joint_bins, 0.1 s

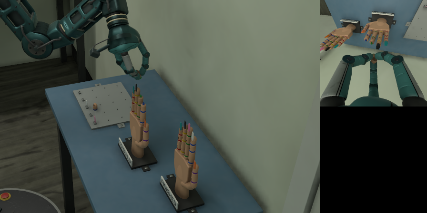R joints -18 24 110 -46 -109 -102, 543 64 309, 36 6 -93, -22 98 -2, 8, tips 0 -11 150, 11 6 151, -11 7 151. Torso joints 811. Base. Camera 905 -1133 1088, -19 79 -58, 96 27 5

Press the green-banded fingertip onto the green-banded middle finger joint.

132 136 112 133 130 114 86 128 128 128 128 128 128 128 128 128 128 128 128 128
